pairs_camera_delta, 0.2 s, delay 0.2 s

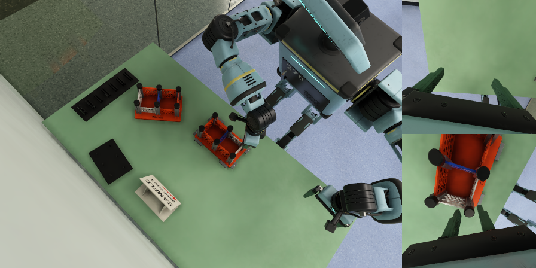R 178 27 1024, -7 39 92, 22 -89 39, 38. L 405 254 883, -8 40 91, -62 -74 26, 110. Base. Camera 1028, 8 -40 -91

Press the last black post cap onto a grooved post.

R: position x=+1 y=-12 z=-22 rotation rx=-0.2 ry=+0.0 rz=+0.0 | L: position x=+0 y=+0 z=+0 | base forward=+0 left=+0 turn_left=+0.0
